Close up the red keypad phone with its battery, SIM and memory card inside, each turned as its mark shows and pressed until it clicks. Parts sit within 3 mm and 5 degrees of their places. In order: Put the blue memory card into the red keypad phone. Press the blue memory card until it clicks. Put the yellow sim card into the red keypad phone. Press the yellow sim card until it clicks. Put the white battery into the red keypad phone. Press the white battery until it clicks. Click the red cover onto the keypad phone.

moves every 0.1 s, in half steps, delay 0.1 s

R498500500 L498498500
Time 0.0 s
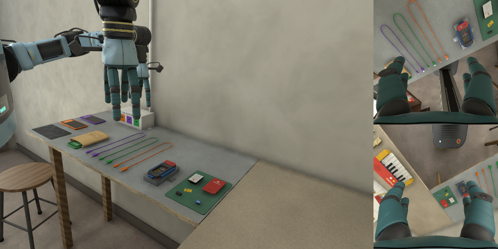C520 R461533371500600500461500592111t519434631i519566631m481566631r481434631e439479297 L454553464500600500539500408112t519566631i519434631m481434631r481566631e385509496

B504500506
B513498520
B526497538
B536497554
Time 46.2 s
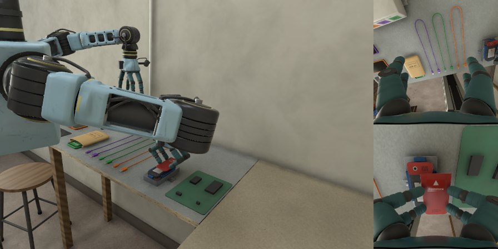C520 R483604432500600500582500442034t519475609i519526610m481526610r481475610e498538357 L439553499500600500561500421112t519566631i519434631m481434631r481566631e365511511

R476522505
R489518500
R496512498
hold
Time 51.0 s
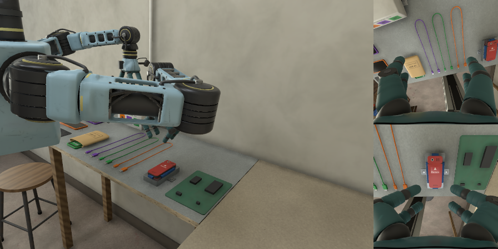C520 R478579434502600499581498442047t519468616i519532615m481532616r481468616e499529361 L439553499500600500561500421112t519566631i519434631m481434631r481566631e365511511

hold
hold
hold
hold
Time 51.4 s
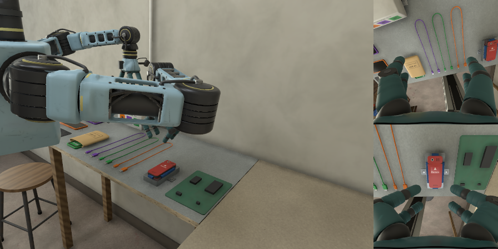C520 R478579434502600499581498442047t519468616i519532615m481532616r481468616e499529361 L439553499500600500561500421112t519566631i519434631m481434631r481566631e365511511

done
